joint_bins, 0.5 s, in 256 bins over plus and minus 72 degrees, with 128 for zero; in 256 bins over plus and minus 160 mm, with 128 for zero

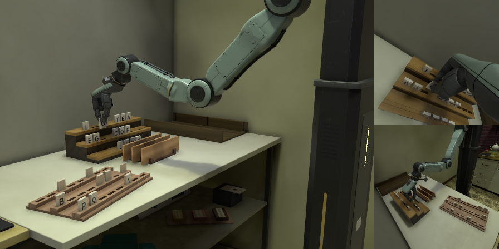R joints -6 36 74 -6 -71 9, 816 80 155, 5 0 -100, 100 -4 5, 0, tips 20 45 148, 22 68 150, 8 53 78, -14 51 69. Torso joints 647. Base. Camera -456 1198 477, 59 -78 -20, -80 -60 1

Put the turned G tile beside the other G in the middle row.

129 127 120 129 137 127 0 128 128 128 128 128 128 128 128 128 128 128 128 128 128 128 128
